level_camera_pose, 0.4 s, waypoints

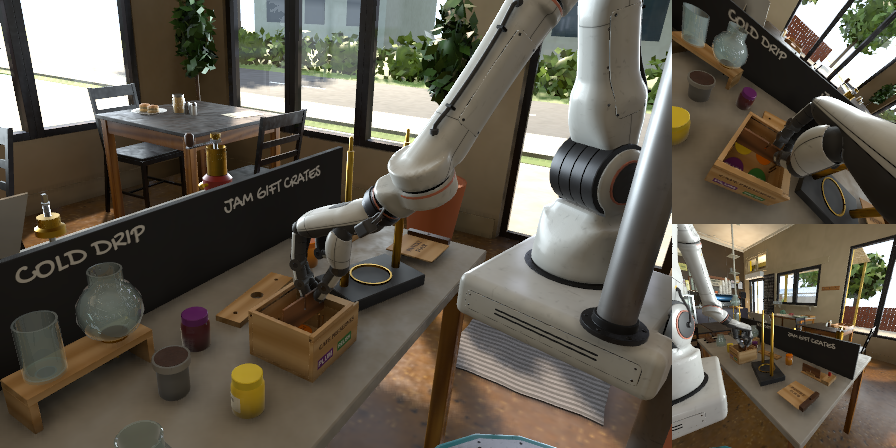R -19 436 758, -12 99 8, -81 -14 57, 0, tips 22 57 176, 34 76 178, 9 77 177, -14 61 80, -31 59 72. Base. Camera 1322, 1 38 92, 100 -4 0
R495609439488599508419486557000t500500500i500500500m500500500r500500500l500500500 B500500500

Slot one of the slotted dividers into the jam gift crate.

R496611439488599508418485555000t504524490i497488496m499490495l501500500
